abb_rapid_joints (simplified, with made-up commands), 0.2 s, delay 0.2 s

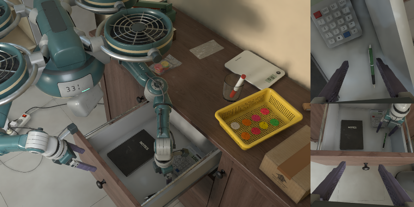R joints 69 34 -55 93 -84 90 -45, 357 -50 809, -7 53 -85, 98 17 3, 80. L joints 71 23 -88 47 78 -75 -67, 443 214 618, 1 5 -100, 100 -4 1, 68. Torso joints 363. Camera 1005 -91 1757, -61 28 -74, 42 91 0
T_ROB_R: MoveAbsJ [69.3,33.7,-55.0,93.4,-84.5,89.7,-45.0], v10, fine, tool0;
T_ROB_R: g_MoveTo 80.0;
T_ROB_L: MoveAbsJ [71.3,23.0,-88.3,46.8,78.3,-75.0,-67.0], v10, fine, tool0;
T_ROB_L: g_MoveTo 67.7;
Set_torso [362.7];

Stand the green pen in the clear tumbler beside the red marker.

T_ROB_L: MoveAbsJ [68.2,18.6,-87.9,37.6,77.8,-71.2,-71.5], v200, fine, tool0;
